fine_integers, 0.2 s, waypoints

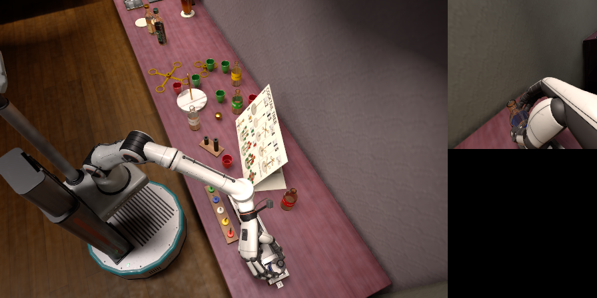R 217 -847 127, 14 -79 -59, -98 -18 0, 47, tips 22 32 176, 34 100 178, 9 102 178, -15 61 79, -31 60 72. Base. Camera -50 -840 1235, 40 35 -85, 65 -76 -1
21656,-84704,12659,18229,-15269,9262,4747,2203,3232,17640,3427,10034,17820,904,10185,17758,-1463,6122,7937,-3132,5979,7237,0,0,0

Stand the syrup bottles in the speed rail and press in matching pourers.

21623,-84740,11348,18220,-15267,9277,3295,2422,5430,17138,3263,8913,17592,875,9129,17456,-1498,6173,7897,-3067,5969,7238,-8,-18,-1
